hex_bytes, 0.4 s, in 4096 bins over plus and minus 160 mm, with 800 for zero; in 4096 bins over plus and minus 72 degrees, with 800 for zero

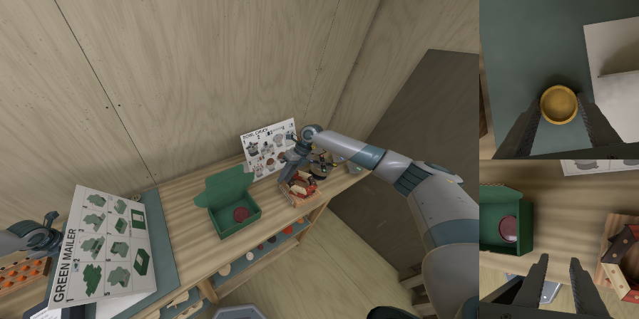R 214 595 508, -28 95 -12, 87 31 38, 34. L -672 748 253, -10 98 18, 87 0 49, 57. Base. Camera 777, 0 67 74, 100 0 0

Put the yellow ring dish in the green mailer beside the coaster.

800800800800800800BBF8A67CA47D8008008009DD800800800
